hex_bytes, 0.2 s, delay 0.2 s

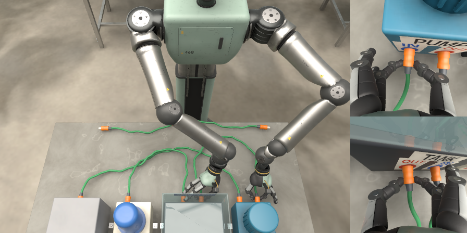R 104 1229 289, -33 76 -57, -92 -38 2, 17, tips 0 -18 143, 23 83 143, 0 17 146, -23 78 145. L 357 1227 289, 0 85 -52, -100 0 0, 17, tips 0 18 144, 23 -77 146, 0 -17 146, -23 -77 145. Base. Camera 1286, -1 86 50, 100 1 0

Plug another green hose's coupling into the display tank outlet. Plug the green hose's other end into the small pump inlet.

80880380B800800800D7D8007EC7FB80080080080080B7F1800800800805803804800800800D6C80080E7FA8008008008007F3808800800800800800800
